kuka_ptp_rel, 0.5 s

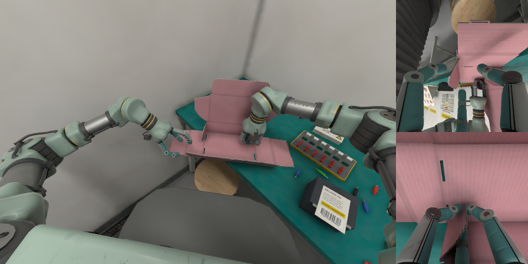R joints 82 29 -98 86 -124 91 151, 546 -150 820, 4 1 -100, 49 87 2, 0, tips 0 -8 145, 4 5 145, -5 4 146. L joints 50 51 -57 108 -107 77 54, 447 134 866, 2 -67 -74, 86 39 -33, 66, tips 0 41 147, 36 -21 147, -36 -20 147. Torso joints 342. Base. Head 9 49. Camera 94 13 1374, 65 10 -76, 15 -99 0

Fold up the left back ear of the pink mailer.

R: PTP_REL {A1 0.02, A2 -0.01, A3 -0.01, A4 0.04, A5 -0.02, A6 0.01, A7 0.05}
R: GRIP(42.7)
L: PTP_REL {A1 2.44, A2 -8.85, A3 -2.82, A4 -7.46, A5 -3.67, A6 -0.27, A7 1.18}
L: GRIP(66.2)
